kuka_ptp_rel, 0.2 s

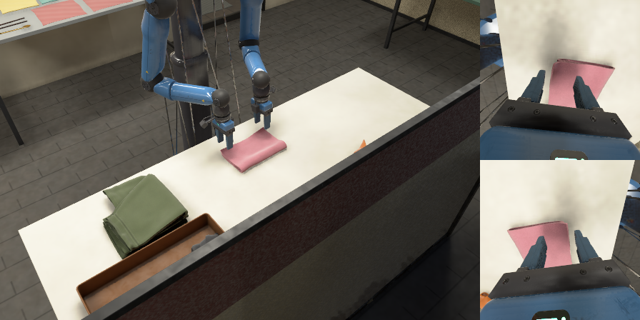R joints -27 -22 118 -2 -92 -63, 296 -115 72, 9 0 -100, -100 0 -9, 56. L joints -31 -20 117 -3 -93 -60, 296 99 72, 9 0 -100, 100 0 9, 56. Torso joints 782. Base. Camera 1376 -902 1246, -56 45 -69, 63 78 0

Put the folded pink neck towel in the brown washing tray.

R: PTP_REL {A1 -0.09, A2 0.03, A3 -0.48, A4 0.00, A5 0.43, A6 0.11}
L: PTP_REL {A1 0.20, A2 -0.02, A3 -0.46, A4 0.03, A5 0.47, A6 -0.18}
